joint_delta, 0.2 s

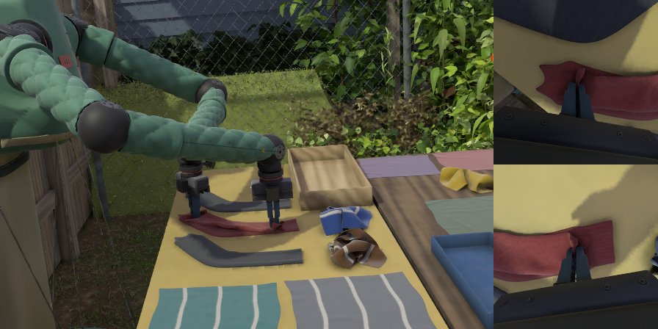R joints 67 51 -91 95 73 -73 -47, 771 -325 18, 0 0 -100, 100 6 0, 4. L joints 63 9 -97 102 61 -86 137, 536 -211 18, 0 1 -100, 64 -77 -1, 3. Torso joints 787. Base. Camera 820 -2072 679, -6 96 -27, 100 4 -8

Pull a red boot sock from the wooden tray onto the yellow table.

R501493502488504499493540 L498507498510497499504539 B500500500
